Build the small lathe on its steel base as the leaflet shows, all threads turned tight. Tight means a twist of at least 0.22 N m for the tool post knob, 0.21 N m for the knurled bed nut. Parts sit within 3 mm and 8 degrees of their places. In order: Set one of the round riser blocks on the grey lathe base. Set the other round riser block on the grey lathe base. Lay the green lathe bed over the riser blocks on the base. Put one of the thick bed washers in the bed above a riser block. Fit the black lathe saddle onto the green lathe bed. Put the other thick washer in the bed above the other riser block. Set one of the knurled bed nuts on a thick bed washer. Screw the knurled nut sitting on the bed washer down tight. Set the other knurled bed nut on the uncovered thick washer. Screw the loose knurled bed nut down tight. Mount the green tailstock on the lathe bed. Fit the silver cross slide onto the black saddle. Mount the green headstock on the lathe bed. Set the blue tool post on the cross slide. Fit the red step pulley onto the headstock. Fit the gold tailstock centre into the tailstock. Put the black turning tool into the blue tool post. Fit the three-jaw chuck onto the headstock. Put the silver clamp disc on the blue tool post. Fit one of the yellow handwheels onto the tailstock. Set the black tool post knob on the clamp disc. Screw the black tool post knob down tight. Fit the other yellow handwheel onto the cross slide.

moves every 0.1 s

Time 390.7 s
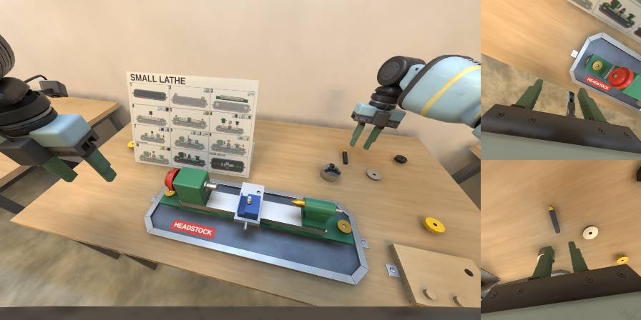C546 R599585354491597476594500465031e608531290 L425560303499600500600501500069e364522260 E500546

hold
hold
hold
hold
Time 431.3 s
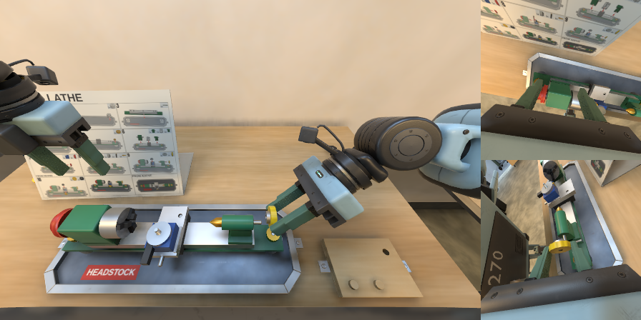C546 R514569285429567476501534594038e626528273 L425555303500600500600500500069e365520260 E500546

R500517501
R500516501500500499500
R497511501
R493505501
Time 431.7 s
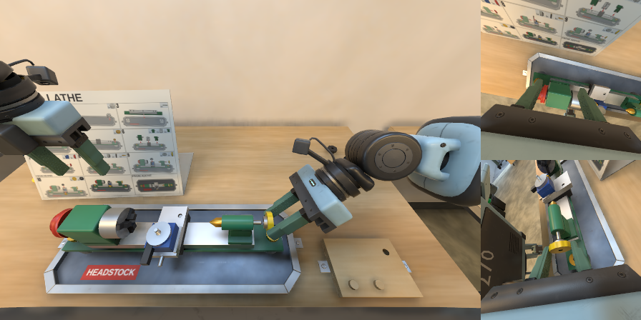C546 R513575286430567476501534594038e625531274 L425555303500600500600500500069e365520260 E500546

R492502500
R493501500
hold
hold
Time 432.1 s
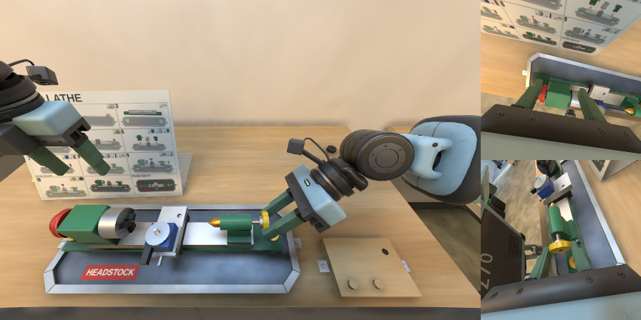C546 R511575286430567476501534594038e623531276 L425555303499600500600501500069e364520260 E500546

hold
R497501500
R498501499
hold
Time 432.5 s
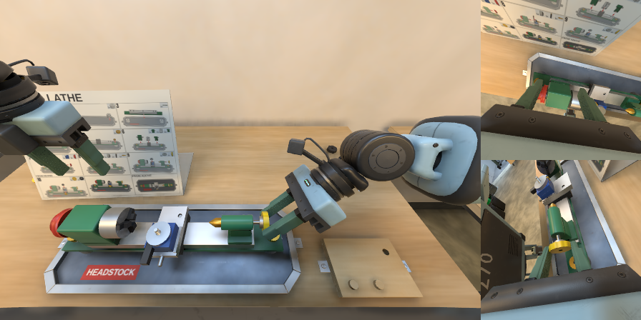C546 R511575286430567476501534594038e624531276 L425555303500600500600500500069e365520260 E500546

hold
R500500498
hold
R500501499
